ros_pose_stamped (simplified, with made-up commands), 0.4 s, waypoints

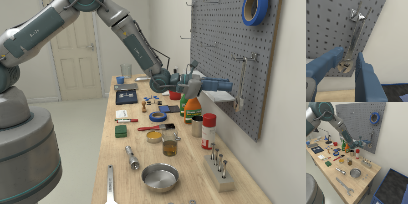R 560 -612 388, 48 -87 -8, -87 -49 6, 37. Camera -217 -880 644, 73 58 -37, 61 -79 -3
pose: {position: {x: 0.5598, y: -0.6122, z: 0.3882}, orientation: {x: 0.644, y: -0.354, z: 0.574, w: 0.361}}
gripper: {position: 0.0374}

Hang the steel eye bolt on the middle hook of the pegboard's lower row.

pose: {position: {x: 0.5352, y: -0.5332, z: 0.3770}, orientation: {x: 0.700, y: -0.367, z: 0.494, w: 0.362}}
gripper: {position: 0.0474}
